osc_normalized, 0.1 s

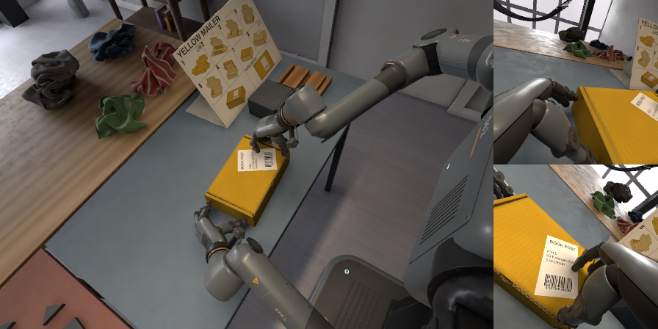R 510 -116 92, -9 -4 -100, 98 18 -10, 42, tips 17 7 123, 27 86 125, 6 44 75, -13 41 67. L 521 113 52, 12 -77 -63, -99 -15 0, 94, tips 17 9 123, 29 -102 125, 6 -103 124, -18 -102 121. Base. Camera 230 311 794, 37 -41 -83, -83 -55 -10

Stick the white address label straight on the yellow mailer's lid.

[-0.011, 0.015, -0.001, 0.000, 0.000, 0.000, 0.13, 0.000, 0.000, 0.000, 0.000, 0.000, 0.000, 0.000, 0.000, 0.000, 0.000, 0.000, 0.000, 0.000, 0.000, 0.000, 0.000, 0.000, 0.000, -0.97, 0.000, 0.000, 0.000, 0.000, 0.000, 0.000, 0.000, 0.000, 0.000, 0.000, 0.000, 0.000, 0.000, 0.000, 0.000]
